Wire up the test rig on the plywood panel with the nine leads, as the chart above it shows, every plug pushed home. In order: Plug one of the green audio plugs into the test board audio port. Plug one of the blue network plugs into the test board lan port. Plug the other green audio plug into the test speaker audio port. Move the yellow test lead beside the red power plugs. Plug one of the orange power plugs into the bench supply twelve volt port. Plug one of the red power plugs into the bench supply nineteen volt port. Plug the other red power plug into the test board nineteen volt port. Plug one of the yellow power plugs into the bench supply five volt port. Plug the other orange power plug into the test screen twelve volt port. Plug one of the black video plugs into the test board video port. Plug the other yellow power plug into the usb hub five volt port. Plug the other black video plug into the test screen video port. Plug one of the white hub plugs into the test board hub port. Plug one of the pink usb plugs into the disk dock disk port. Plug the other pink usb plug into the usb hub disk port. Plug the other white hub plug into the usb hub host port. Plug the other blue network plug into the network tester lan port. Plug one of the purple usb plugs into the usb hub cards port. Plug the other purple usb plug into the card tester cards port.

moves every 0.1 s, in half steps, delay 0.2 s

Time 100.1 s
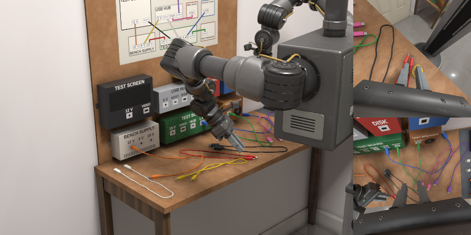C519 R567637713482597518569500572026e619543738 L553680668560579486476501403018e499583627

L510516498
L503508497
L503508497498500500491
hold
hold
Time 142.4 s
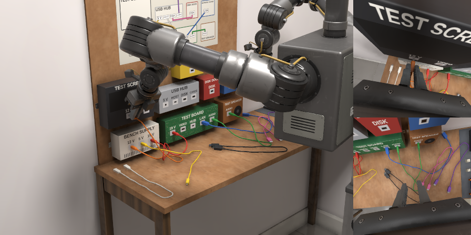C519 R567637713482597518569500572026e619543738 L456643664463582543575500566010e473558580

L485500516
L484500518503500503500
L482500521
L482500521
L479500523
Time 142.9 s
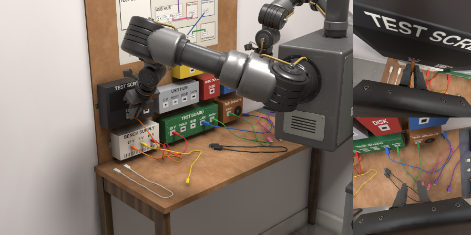C519 R567637713481597518569500572026e619543738 L455643665463583543576500565010e474558581

L475500526
L495506505500500500500
L493502506502500502500
hold
hold
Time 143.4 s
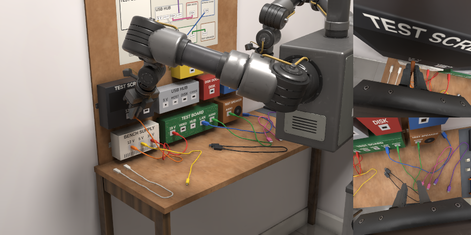C519 R567637713482597518569500572026e619543738 L455643665463583542576501565010e474558581

R498500500 L494502508502500502500
hold
R494504501500498500504 L494500508504500501500
R489512496502492502500 L495500505505500503500
R477526491505486505500 L497500503505500503510
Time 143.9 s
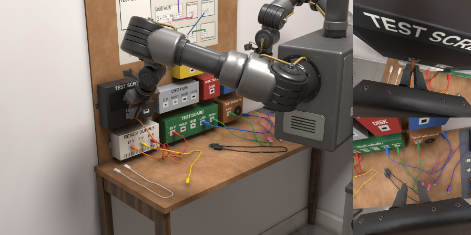C519 R567637713481597518569500572026e619543738 L455643665463583543576500565010e473558581

R461546480507474511500 L498500500
R447564473509464514500 L498498500
R435578466512456518500 L503486495
R426586462511450522500 L511472487500500500500
R423588458510448524500e470612519 L531462474495498495500
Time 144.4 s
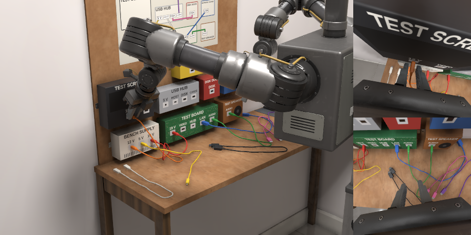C519 R554651707466592518547499588030e608554739 L455642665462581544576500565020e473558579

R425588458508446527500e493628524 L555462463488496491500
R434584462506452525500e514630525 L583476452479492482500
R446576471503460522500e534622523 L599492448474490477500
R463560484502474516500 L601504448471490474500
R480544492500486510500 L590508453474492475506
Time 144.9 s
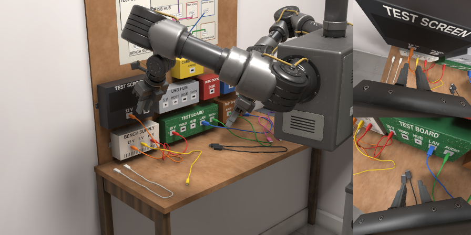C519 R538672698445584505509500600030e605583743 L472636654471590531572500569020e476549579

R493522495501494504500 L566506464479494482500e515482519
R497510497 L547506473485496487500e512486516
L525502486
hold
L502500500500500498500
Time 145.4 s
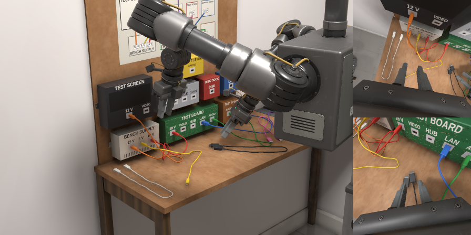C519 R537676697443582503505499600030e608591744 L484637648481596518570500572026e480545583

hold
hold
hold
hold
R489508505500502500470
R477516507500504500500
